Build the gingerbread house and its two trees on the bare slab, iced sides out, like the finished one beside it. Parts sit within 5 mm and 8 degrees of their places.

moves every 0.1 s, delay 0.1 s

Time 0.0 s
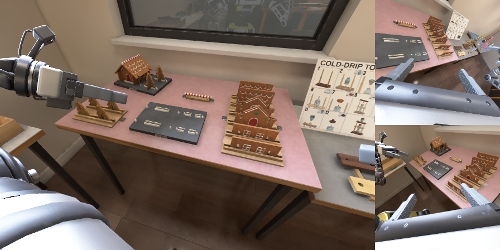C543 R563538287441548565576504565110e607574218 L460549325581548534555460427110e398580267

hold
R500498500 L500498500
R500493500e500493500 L500493500e500493500
R500485500e500485499 L500485500e500485499
R500479500e500479500 L500479500e500479500
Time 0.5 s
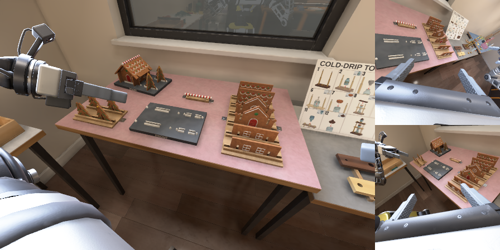C543 R563538287441548565576504565110e607575218 L460549325581548534555460427110e398581267

R500474500e502475503 L500474500e498476503
R500475500e502476503 L500474500e498476504
R500478500e501479501 L500478500e500479502
R500480500e500480500 L500481500e501481499
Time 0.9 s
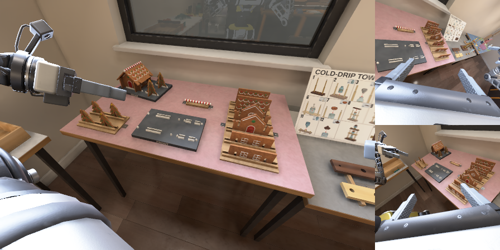C543 R563536287442548565576504565110e608574219 L460547325580548534555460427110e397580268

R500480500e499480499 L500481500e501480499
R500480500e499480499 L500480500e500479499
R500479500e500480500 L500479500e500479500
R500480500e500480500 L500480500e500480499
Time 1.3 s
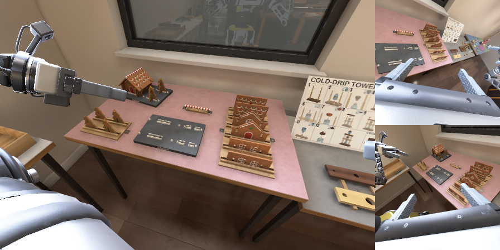C543 R563536287441548565576504565110e608574219 L460547325581548534555460427110e397580268

R500480500e500480500 L500480500e500480500
R500482500e499482498 L500482500e501481498
R500487500e497486496 L500487500e503485495
Re498493496 Le502492495
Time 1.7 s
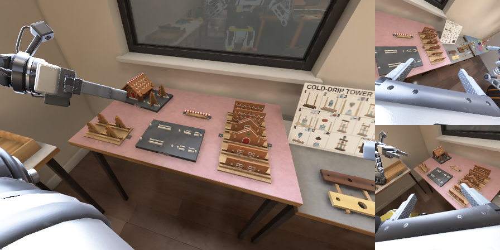C543 R563537287441548565576504565110e608574219 L460548325581548534555460427110e397580268

L500499500
R500500500
hold
hold
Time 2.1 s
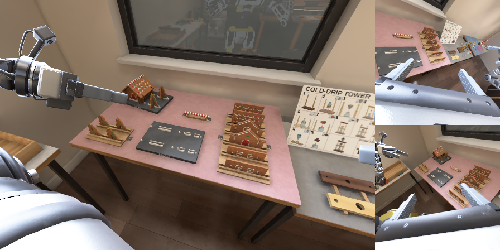C543 R563538287441548565576504565110e607575218 L460549325581548534555460427110e398580267

hold
B500500505
B500500513
B500500523
R499500501 B500500532
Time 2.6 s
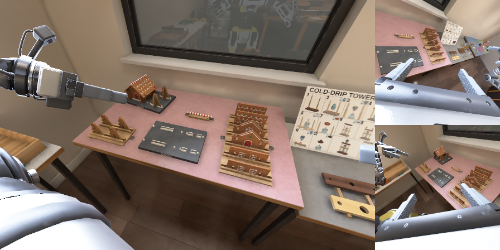C543 R563538287441548565576504565110e607574217 L460549325581548534555460427110e398580268

B500500540
L499500499 B500500548
B500500556
B500500563
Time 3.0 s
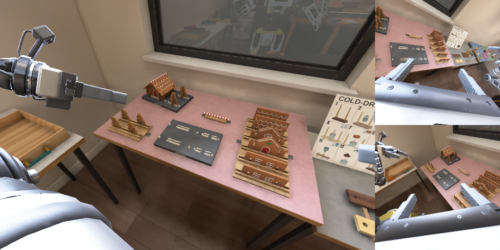C543 R563538287441548565576504565110e607574216 L460549325580548534555460427110e399580269

B500500568
B500500573
B500500577
B500500580
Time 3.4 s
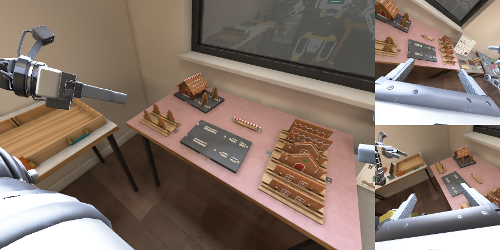C543 R563538287441548565576504565110e607574215 L460549325581548534555460427110e399580269

R499500500 L499500500 B500500581
B500500582
B500500582
B500500580
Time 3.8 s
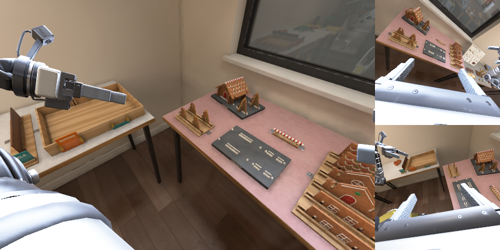C543 R562538287441548565576504565110e607574215 L460549325581548534555460427110e399580269

B500500577
B500500573
L501500500 B500500568
B500500562
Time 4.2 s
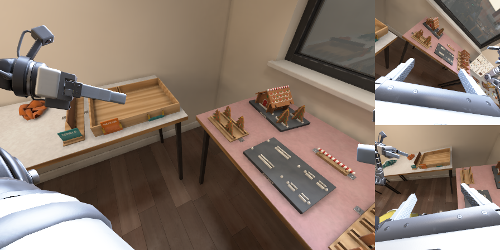C543 R562538287441548565576504565110e607574215 L460549325581548534555460427110e399580269

B500500556
R501499500 B500500549
B500500541
R501500499 B500500532
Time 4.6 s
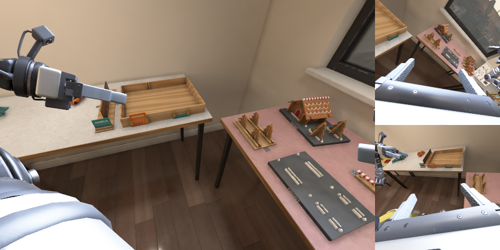C543 R563538287441548565576504565110e607574217 L460549325581548534555460427110e399580268

L501500500 B500500522
B500500513
L501500501 B502500505
B511500501
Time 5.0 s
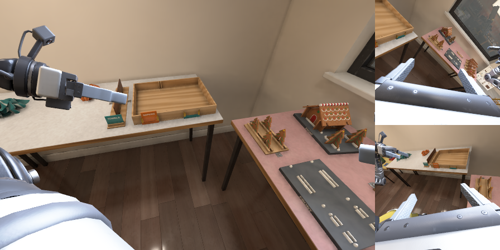C543 R563538287441548565576504565110e607574218 L460549325581548534555460427110e398580267

L501500501 B525500499
B540500500
B551500500
B557500501
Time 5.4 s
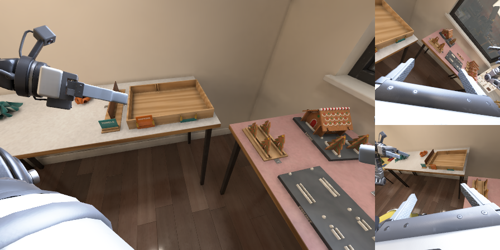C543 R563538287442548565576504565110e606574216 L460549325581548534555460427110e396580265

B556500501
B550500500
B540500500
B526500500
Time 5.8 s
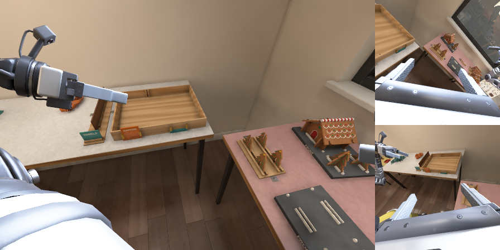C543 R563538287441548565576504565110e606574216 L460549325580549534555460427110e396580264

B511500500
B501500493
B498500482
B499500469
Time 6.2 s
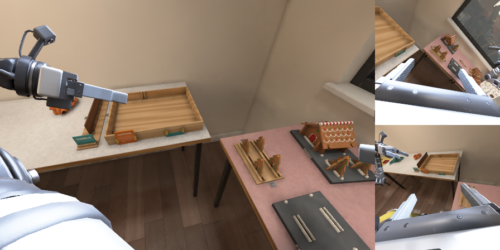C543 R563538287441548565576504565110e608574219 L460549325581548534555460427110e398580267

R502501500 B500500456
L501500500 B500500445
B500500437
L501500500 B501500431
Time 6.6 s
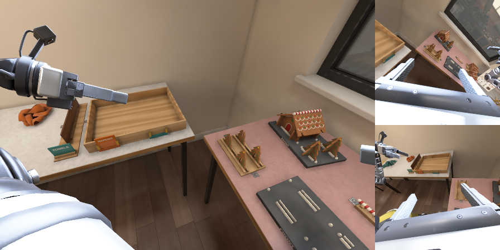C543 R563538287442548565576504565110e607574220 L461549325581548534555460427110e397580265

B501500426
R501500500 B500500424
B500500424
B500500427
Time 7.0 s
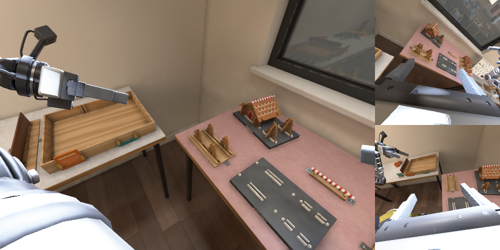C543 R563538287441548565576504565110e607574221 L461549325581548534555460427110e396580264

B500500432
B500500439
B500500449
R499500500 B500500460
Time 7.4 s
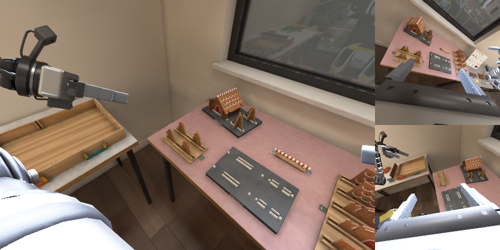C543 R563538287441548565576504565110e607574220 L461549325581548534555460427110e397580265

R499500501 L499500500 B500500472
B500500485
R499500501 L498500500
L499500500
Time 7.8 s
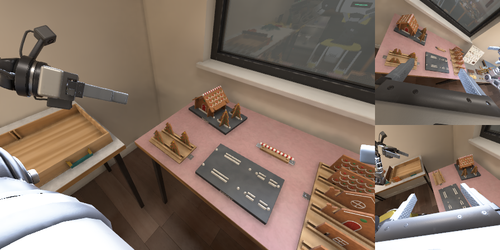C543 R563538287441548565576504565110e607574218 L461549325580548534555460427110e397580267

hold
hold
hold
L506507511499498500494
L513514523499495500488
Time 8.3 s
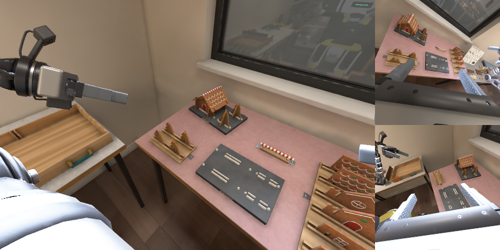C543 R563538287441548565576504565110e607574218 L460549325581548534555460427110e398580267

L520516531498489499500
L523516536496484499494
L524514537496482499500
L524513538497481499495
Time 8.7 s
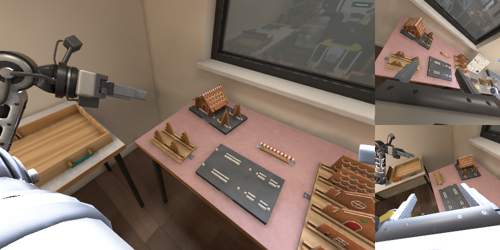C543 R563538287442548565576504565110e607574218 L468555338575549544565457437092e397578271

L524512537498481499500
L524513536498481499494
L523513535498481499500
L522513534498481500494
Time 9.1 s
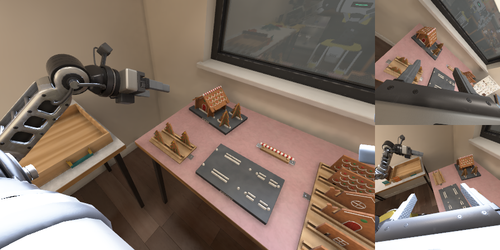C543 R563538287442548565576504565110e607574218 L478561353562551560579454459081e396571283

L521513533499482501500e522496539
L519514532499482501494
L520517531499482501500
L520519529499482502494
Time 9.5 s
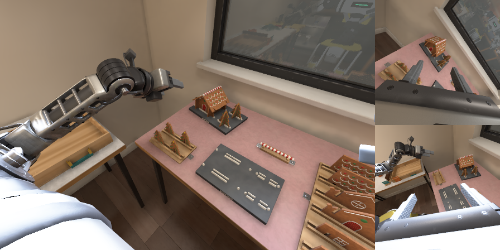C543 R563538287442548565576504565110e607574218 L487567368543553573587454482069e405569299

L516519522499484502500
L513517515499488501500e523500516
L510517511499490501494e502473523
L504519509499490502500e493458526
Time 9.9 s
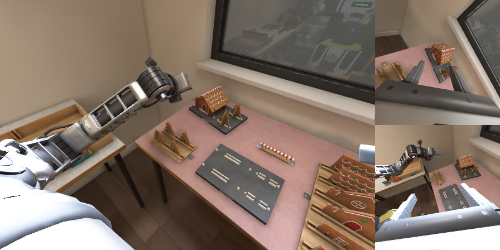C543 R563538287442548565576504565110e607574218 L494575377524555580590456503063e421575307

L499521505499490502494e494457523
L496524500499490502500e499462519
L491528496498488502495e504469516
L485532491497485503500e508478513
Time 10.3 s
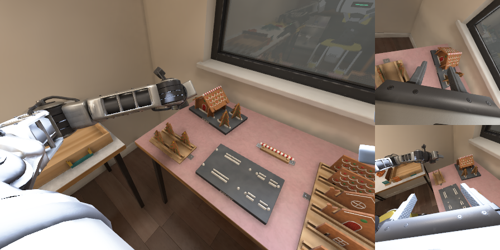C543 R563538287442548565576504565110e607575218 L495584380510556582589459517051e419559317

L481533487496483504494e511491509
L479532483496483505500e512502505
L478530483495484507494
L478527484493484508500e512507503
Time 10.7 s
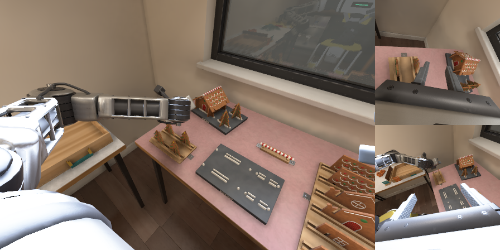C543 R563538287441548565576504565110e607574218 L487597375488560579585464540040e423554322

L479525485492485508494e514501505
L480523486491486508500e514495507
L481523488489487508500e514494507
L482522491488487508500e514497506
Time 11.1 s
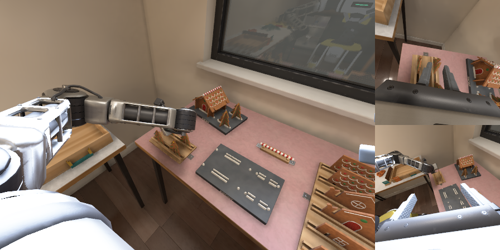C543 R563538287441548565576504565110e607574218 L478608369464565567577480561028e429554323

L485520494489488506500e513497505
L489516497491491504500e511498504
L493511499493495503500
hold
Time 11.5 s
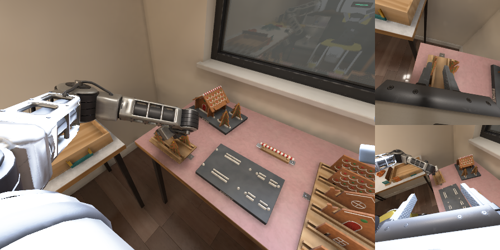C543 R563538287441548565576504565110e607574218 L471616366448570549566497575028e434553326

L500501500499499500500
hold
hold
L496507504
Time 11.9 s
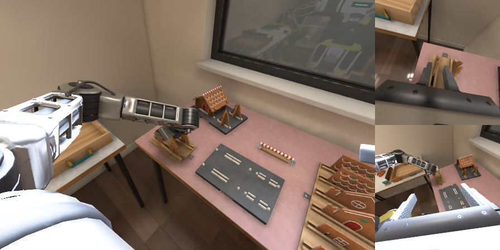C543 R563538287441548565576504565110e607574218 L471618366446571545564500577028e435553326

L491512507
L489513507
L492511506
L493510506
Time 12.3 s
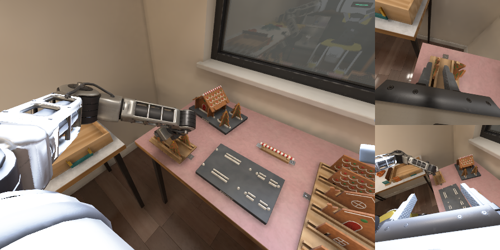C543 R563538287441548565576504565110e607574218 L468622368446571545564500577028e434554325

L494508506
L496505504
hold
hold
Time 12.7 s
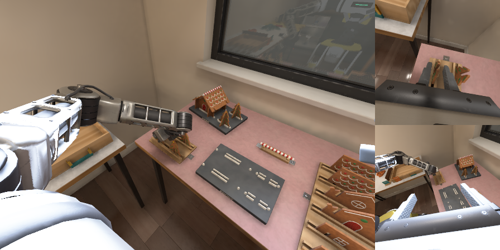C543 R563538287441548565576504565110e607574218 L465625370446571545564500577028e433555325

L500500499500500500472
hold
L500500500
hold
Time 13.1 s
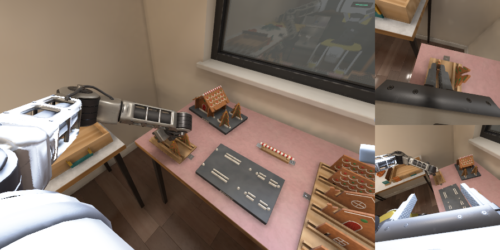C543 R563538287441548565576504565110e607574218 L465625370446571545564500577005e433555325

hold
hold
L502485500500502500500
L504470499500505500500
L509465498500511500500
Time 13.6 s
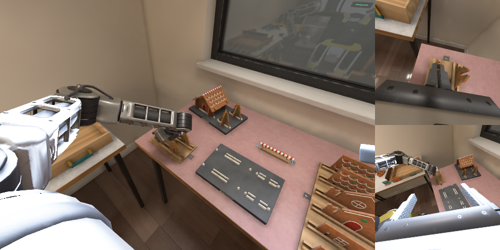C543 R563538287441548565576504565110e607574218 L466623370446571546565500576005e433554325

L514468497500517500500
L517472496500519500500
L518476496500519500500
L520479495501520500500
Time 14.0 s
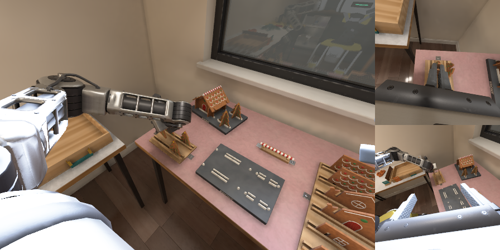C543 R563538287441548565576504565110e607574218 L471609369458571556580500560005e427548325

L521480494500520500500
L522481493500519500500e495488500
L524482493500519500500
L525484492500520500500
